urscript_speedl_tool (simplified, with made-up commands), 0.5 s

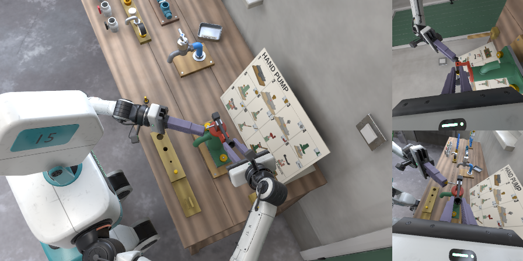R 120 1105 390, -31 64 70, 92 0 40, 22. L 26 1123 444, 96 0 -27, 0 100 0, 12. Base. Camera 1375, 1 93 37, 100 -1 0

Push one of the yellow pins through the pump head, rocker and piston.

right: speedl(in_tool([0.001, 0.002, 0.002, 0.00, 0.00, 0.00]), a=5)
right: rq_move(232)
left: speedl(in_tool([-0.021, 0.001, 0.020, 0.00, 0.00, 0.00]), a=5)
left: rq_move(255)
set_base([0.000, 0.000, 0.000])
